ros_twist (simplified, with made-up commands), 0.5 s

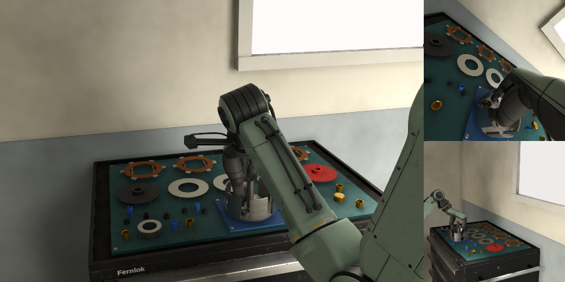R 556 26 44, -4 -8 -100, 92 -40 -1, 9, tips 18 36 147, 21 74 150, 8 53 82, -13 50 73. Base. Camera -142 362 476, 87 -34 -37, -37 -93 0

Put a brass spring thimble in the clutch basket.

twist: {linear: {x: -0.011, y: 0.082, z: 0.080}, angular: {x: -0.09, y: 0.01, z: 0.41}}
gripper: {position: 0.020}
thumb: {thumb_x: -0.002, thumb_y: 0.003, thumb_z: -0.001}
index: {index_x: 0.001, index_y: -0.007, index_z: -0.001}
middle: {middle_x: 0.000, middle_y: -0.002, middle_z: 0.009}
ring: {ring_x: 0.000, ring_y: -0.001, ring_z: 0.008}
cmd_vel: {linear: {x: 0.000, y: 0.000}, angular: {z: -0.002}}
